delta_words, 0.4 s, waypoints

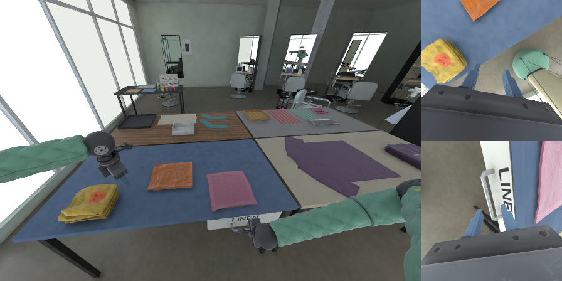R 211 811 369, -6 86 51, -11 -51 85, 40. L -382 484 416, 0 100 9, 78 6 -62, 50. Base. Head -7 33. Camera 1595, 0 55 84, 100 0 0

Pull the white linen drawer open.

R left 1 down 26 away 5 tipaway 4 tipleft 1 L right 0 B500500500
